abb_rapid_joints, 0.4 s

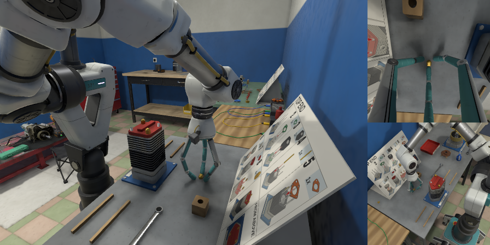R joints 129 14 -129 103 -61 58 95, 461 27 13, -1 -1 -100, -90 43 0, 27, tips 0 -20 199, 18 10 199, -17 10 199. Torso joints 259. Camera 611 -451 392, -37 86 -36, 92 39 -2
MoveAbsJ [129.3,14.0,-128.8,103.3,-61.2,58.2,94.9], vmax, fine, tool0;
g_MoveTo 27.4;
Set_thumb [0.0,-20.0,199.0];
Set_index [17.6,10.2,199.5];
Set_middle [-17.4,9.8,199.2];
Set_torso [259.5];

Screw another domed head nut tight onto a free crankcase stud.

MoveAbsJ [130.8,14.8,-127.6,103.3,-59.8,60.2,94.1], vmax, fine, tool0;
g_MoveTo 27.3;
Set_thumb [0.0,-19.7,199.0];
Set_index [17.7,10.2,199.4];
Set_middle [-17.9,10.4,199.1];
